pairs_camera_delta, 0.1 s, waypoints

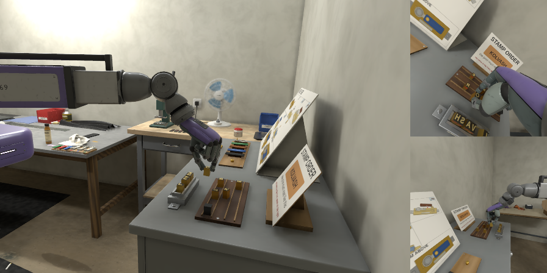R 3 79 672, -4 97 25, 97 10 -23, 0, tips 15 38 121, 15 64 122, 7 32 70, -8 28 65, -17 31 56. Base. Camera 1260, 4 -97 -24

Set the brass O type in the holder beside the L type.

position x=-46 y=+9 z=-45 rotation rx=-0.5 ry=+0.4 rz=+0.5 thumb thumb_x=+1 thumb_y=+8 thumb_z=-4 index index_x=+1 index_y=-8 index_z=-2 middle middle_x=+0 middle_y=+0 middle_z=+0 ring ring_x=+0 ring_y=+0 ring_z=-1 little little_x=+0 little_y=+0 little_z=+0 | base forward=-1 left=+0 turn_left=+0.0
